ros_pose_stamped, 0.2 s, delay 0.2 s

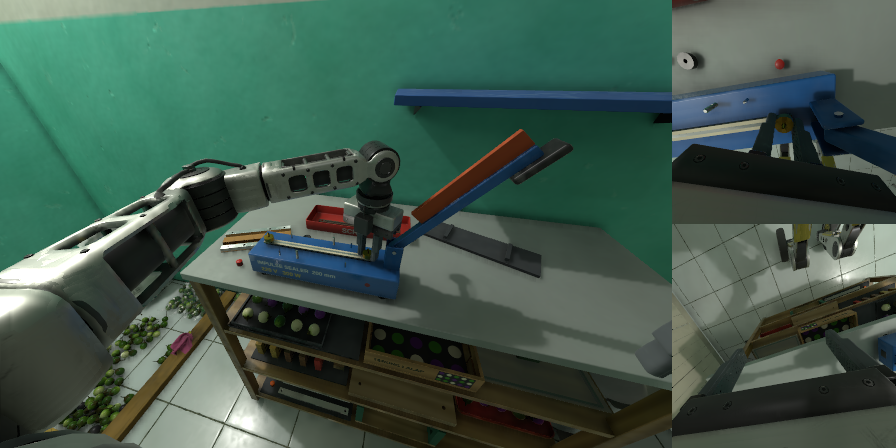R 319 -251 221, 0 0 -100, 0 100 0, 110. L 508 113 91, 0 0 -100, -25 -97 0, 23. Base. Camera 122 34 428, 77 32 -56, 38 -93 0
right_pose: {position: {x: 0.3189, y: -0.2506, z: 0.2207}, orientation: {x: -0.001, y: 1.000, z: 0.000, w: 0.001}}
right_gripper: {position: 0.1100}
left_pose: {position: {x: 0.5082, y: 0.1131, z: 0.0912}, orientation: {x: -0.992, y: 0.125, z: 0.000, w: 0.001}}
left_gripper: {position: 0.0234}
base: {forward: 0.0000, left: 0.0000, turn_left: 0.000}

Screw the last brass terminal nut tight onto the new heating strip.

right_pose: {position: {x: 0.3190, y: -0.2506, z: 0.2209}, orientation: {x: -0.001, y: 1.000, z: 0.000, w: 0.002}}
left_pose: {position: {x: 0.5082, y: 0.1131, z: 0.0915}, orientation: {x: -0.991, y: 0.136, z: 0.000, w: 0.001}}
left_gripper: {position: 0.0344}
base: {forward: 0.0002, left: -0.0001, turn_left: 0.000}
